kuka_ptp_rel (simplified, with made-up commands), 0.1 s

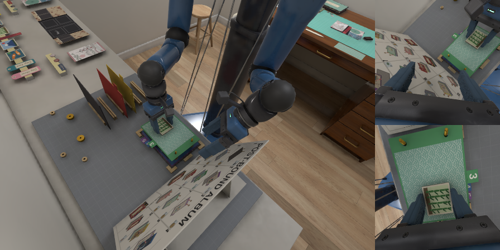R joints -35 9 100 10 -101 127, 414 63 77, 0 21 -98, 100 1 0, 55. L joints 30 -15 139 34 -99 104, 399 254 198, 56 -32 -76, -76 -56 -32, 94. Torso joints 717. Base. Camera 651 390 670, -43 -37 -82, -74 67 8

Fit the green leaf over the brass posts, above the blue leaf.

R: PTP_REL {A1 0.00, A2 -0.06, A3 -0.29, A4 -0.01, A5 0.34, A6 -0.07}
R: GRIP(49.3)
